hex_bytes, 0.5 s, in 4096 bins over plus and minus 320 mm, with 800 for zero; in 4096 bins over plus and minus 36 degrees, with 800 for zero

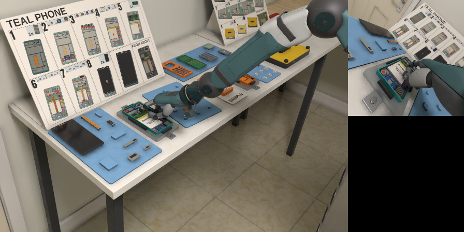R 1 703 955, -17 98 8, -86 -19 48, 0, tips 33 78 95, 28 118 117, 6 41 64. Base. Camera 1507, 4 58 81, 100 -7 0

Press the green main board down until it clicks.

80184373E800800800FFF8008008008027E0805800800800800800800
